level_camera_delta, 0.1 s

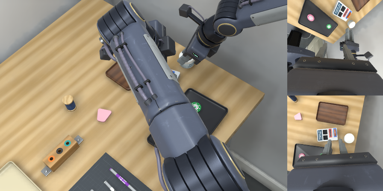R 40 800 647, -45 86 22, 44 0 90, 24. L 0 667 520, 38 89 27, 1 -29 96, 53. Camera 922, -8 84 54, 100 9 0

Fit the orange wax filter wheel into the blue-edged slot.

R501498499500500500500 L500500500500500500500
